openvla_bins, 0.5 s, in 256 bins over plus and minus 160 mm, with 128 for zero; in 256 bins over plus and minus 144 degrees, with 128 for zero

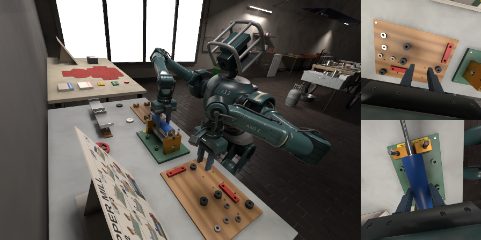R -84 20 818, -10 87 48, 83 -19 53, 40. L 82 148 586, -11 87 48, -55 -45 70, 33. Base. Camera 522, 11 -87 -48

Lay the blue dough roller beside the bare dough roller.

127 136 132 128 128 128 2 128 128 128 128 128 128 77 128 128 128
